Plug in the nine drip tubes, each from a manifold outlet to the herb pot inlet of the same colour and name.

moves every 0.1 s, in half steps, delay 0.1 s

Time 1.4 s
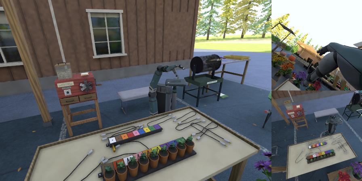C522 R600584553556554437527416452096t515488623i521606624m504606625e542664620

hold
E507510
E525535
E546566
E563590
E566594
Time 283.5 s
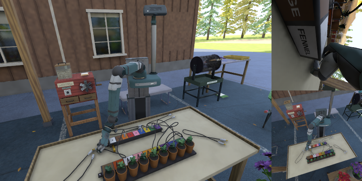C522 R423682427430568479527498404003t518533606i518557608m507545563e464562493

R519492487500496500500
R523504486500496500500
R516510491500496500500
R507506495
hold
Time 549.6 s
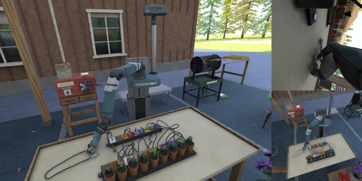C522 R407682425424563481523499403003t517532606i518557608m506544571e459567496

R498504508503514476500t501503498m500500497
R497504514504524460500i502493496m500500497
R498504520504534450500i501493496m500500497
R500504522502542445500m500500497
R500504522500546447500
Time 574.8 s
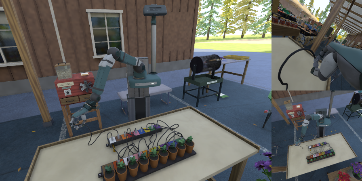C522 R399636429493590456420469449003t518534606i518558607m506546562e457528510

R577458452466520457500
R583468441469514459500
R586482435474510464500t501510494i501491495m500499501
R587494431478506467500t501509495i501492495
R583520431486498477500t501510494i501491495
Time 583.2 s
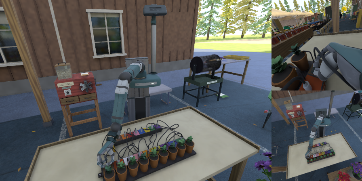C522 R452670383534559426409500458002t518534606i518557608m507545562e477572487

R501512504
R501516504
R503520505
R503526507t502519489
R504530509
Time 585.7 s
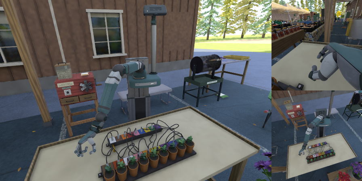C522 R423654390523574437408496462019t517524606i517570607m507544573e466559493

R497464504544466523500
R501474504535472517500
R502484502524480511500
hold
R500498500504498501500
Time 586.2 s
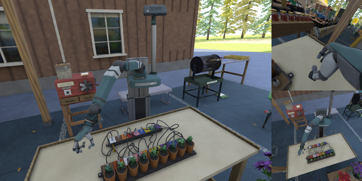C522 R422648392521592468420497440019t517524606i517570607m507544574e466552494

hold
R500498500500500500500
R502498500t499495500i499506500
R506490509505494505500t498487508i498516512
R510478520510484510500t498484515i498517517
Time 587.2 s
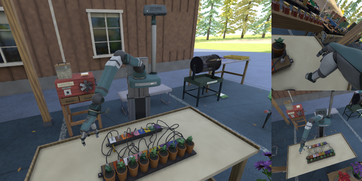C522 R429637405506599489443494418049t517503624i515590625m507544574e469535498

R554486566508450540500
R558498566504450544500t498499500
R560502567503450545500
R560502567503452545500
R560502567503454547500
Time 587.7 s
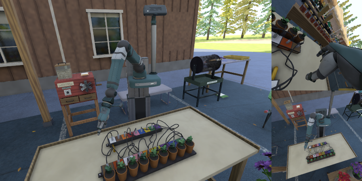C522 R442634423472595489489486402050t515503624i515590625m506544574e477518505

R558504568503454547500
R556504568503456549500
R554504566501458547500
R549504561499462545500
R538504546499472535500
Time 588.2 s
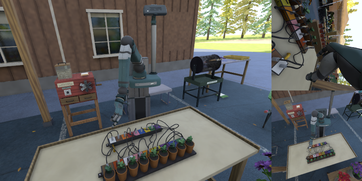C522 R455634439441576473533492406050t515503624i515590625m507544574e483511509

R523504529502482523500
R511502514502490511500
hold
R500500500500500500500
hold
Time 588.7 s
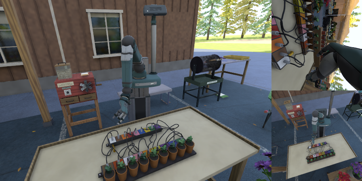C522 R460634445434567465545498411050t515503624i515590625m507544574e485511508

hold
hold
hold
hold
hold
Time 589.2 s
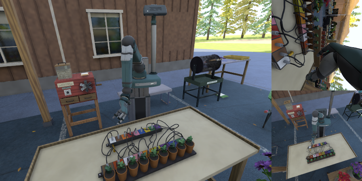C522 R460634445434567465545498411050t515503624i515590625m506544574e485511508

hold
hold
hold
hold
hold
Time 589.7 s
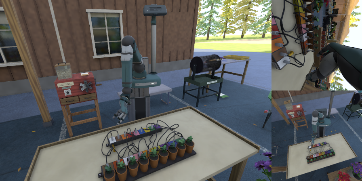C522 R460634445434567465545498411050t515503624i515590625m506544574e485511508

done
